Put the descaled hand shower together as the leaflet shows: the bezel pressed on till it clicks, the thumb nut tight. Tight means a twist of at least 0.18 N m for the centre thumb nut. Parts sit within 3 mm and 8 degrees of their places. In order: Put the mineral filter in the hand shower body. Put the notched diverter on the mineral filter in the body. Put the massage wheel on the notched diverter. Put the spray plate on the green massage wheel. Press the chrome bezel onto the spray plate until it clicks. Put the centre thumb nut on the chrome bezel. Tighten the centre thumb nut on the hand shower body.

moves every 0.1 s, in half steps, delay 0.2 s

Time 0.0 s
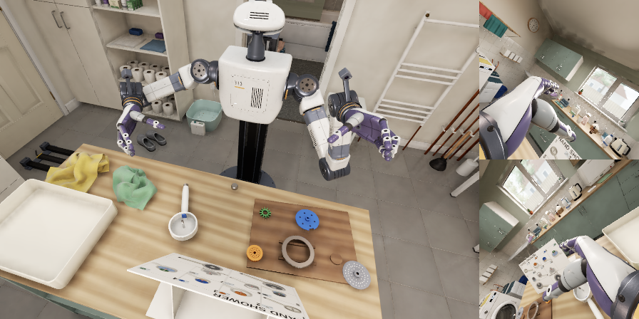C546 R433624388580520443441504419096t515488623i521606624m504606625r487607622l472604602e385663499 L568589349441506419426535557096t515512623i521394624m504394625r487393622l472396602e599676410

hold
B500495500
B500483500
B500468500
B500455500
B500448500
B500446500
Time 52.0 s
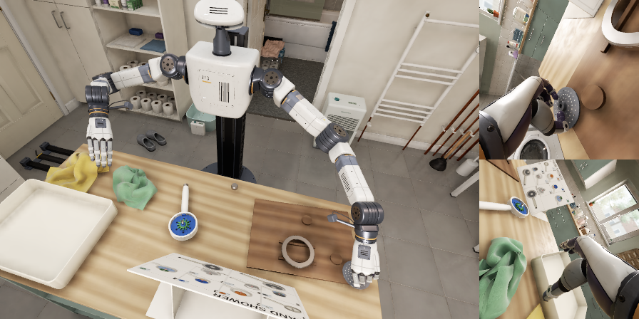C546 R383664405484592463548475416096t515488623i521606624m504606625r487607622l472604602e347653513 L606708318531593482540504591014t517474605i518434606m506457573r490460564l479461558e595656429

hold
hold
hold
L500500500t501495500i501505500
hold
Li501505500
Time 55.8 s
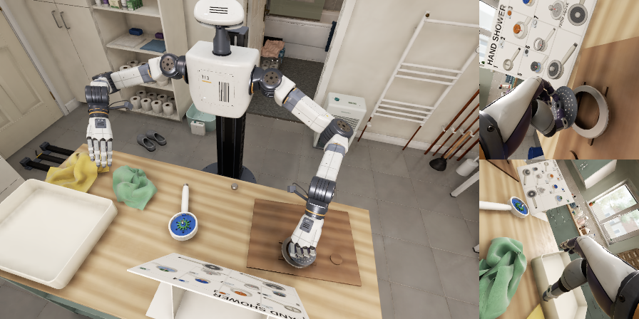C546 R383664405484592463548475416096t515488623i521606624m504606625r487607622l472604602e347653513 L553692332523593471573504569009t517470607i518438608m506456567r490459560l478460554e600653432

L394490529500522500500m500500501
L394492529500522500500e472508474
L394494529500524500500
L394496529500524500500
L396500528502524500500
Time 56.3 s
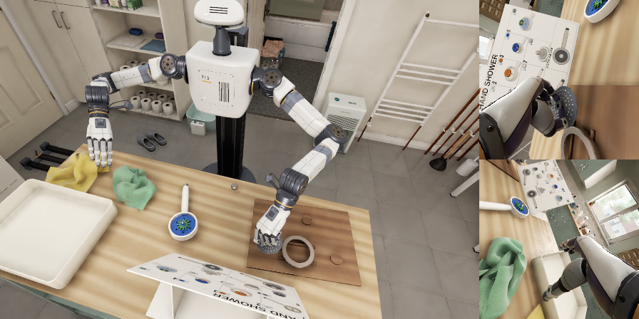C546 R383664405484592463548475416096t515488623i521606624m504606625r487607622l472604602e347653513 L525690339517593467585503552008t518470607i518438608m506456568r490459560l479459554e592656426

L394500529500524500500
L396500528500522500500
L394502529500522500500
L394502529500524500500
L394500529500524500500
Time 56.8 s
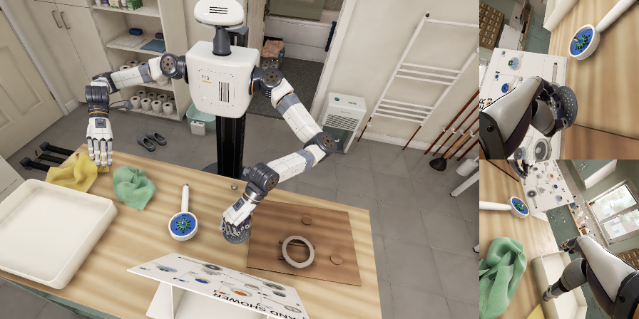C546 R383664405484592463548475416096t515488623i521606624m504606625r487607622l472604602e347653513 L498690347510593465594502534008t518470607i518438608m506456568r490459560l479459554e580661418

L396500526500522500500e439504471
L396500526500522500500
L396500528500524500500
L398502528500524500500
L406506526500520500500
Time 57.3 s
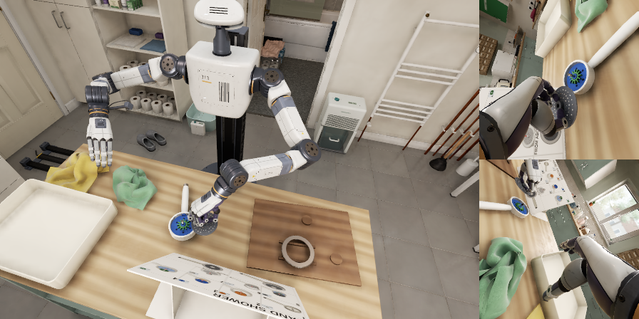C546 R383664405484592463548475416096t515488623i521606624m504606625r487607622l472604602e347653513 L470691354503593463599502513008t518470607i518438608m506456568r490459560l479459554e563662411

L431518520500514502500
L459526511500508502500
L484522503500504500500
L496512500
hold
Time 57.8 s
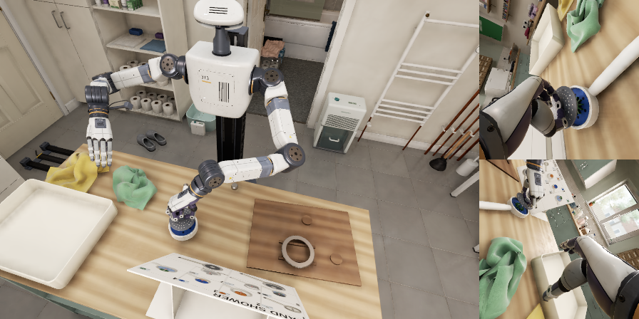C546 R383664405484592463548475416096t515488623i521606624m504606625r487607622l472604602e347653513 L455695358499593463600502502008t518470607i518438608m506456568r490459560l479459554e551665409

hold
hold
L502508502
L502518504500500498500
L500530502
L500534500
